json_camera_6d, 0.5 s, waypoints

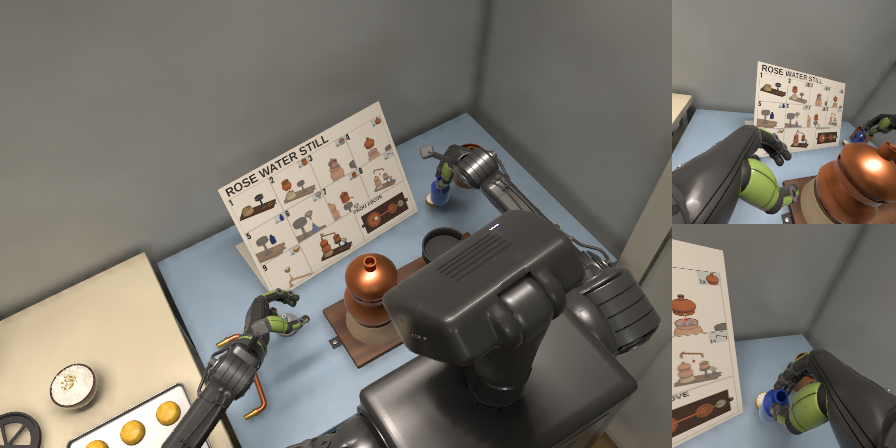R 246 -105 1463, -23 48 84, 24 -81 53, 14, tips 15 30 124, 23 59 126, 6 59 125, -10 43 56, -22 42 51. L -76 169 1245, 75 -3 66, 50 68 -53, 32, tips 15 -23 124, 23 -70 125, 6 -70 125, -10 -40 66, -21 -39 59. Base. Camera 1274, -9 -58 -81
{"right": {"position": [0.246, -0.105, 1.463], "rotation": [-0.944, -0.323, -0.071, 0.239, -0.813, 0.531], "gripper": 0.014, "thumb": [0.015, 0.030, 0.124], "index": [0.023, 0.059, 0.126], "middle": [0.006, 0.059, 0.125], "ring": [-0.010, 0.043, 0.056], "little": [-0.022, 0.042, 0.051]}, "left": {"position": [-0.076, 0.169, 1.245], "rotation": [0.435, -0.729, -0.528, 0.497, 0.684, -0.534], "gripper": 0.032, "thumb": [0.015, -0.023, 0.124], "index": [0.023, -0.070, 0.125], "middle": [0.006, -0.070, 0.125], "ring": [-0.010, -0.040, 0.066], "little": [-0.021, -0.039, 0.059]}, "base": [0.000, 0.000, 0.000]}

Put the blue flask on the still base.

{"right": {"position": [0.293, -0.007, 1.386], "rotation": [-0.972, -0.115, -0.204, -0.025, -0.815, 0.579], "gripper": 0.000, "thumb": [0.016, 0.043, 0.120], "index": [0.023, 0.051, 0.122], "middle": [0.006, 0.052, 0.122], "ring": [-0.010, 0.044, 0.055], "little": [-0.021, 0.041, 0.051]}, "left": {"position": [-0.076, 0.169, 1.245], "rotation": [0.435, -0.729, -0.528, 0.498, 0.684, -0.534], "gripper": 0.032, "thumb": [0.015, -0.023, 0.124], "index": [0.023, -0.070, 0.125], "middle": [0.006, -0.070, 0.126], "ring": [-0.010, -0.040, 0.067], "little": [-0.021, -0.039, 0.059]}, "base": [0.000, 0.000, 0.000]}
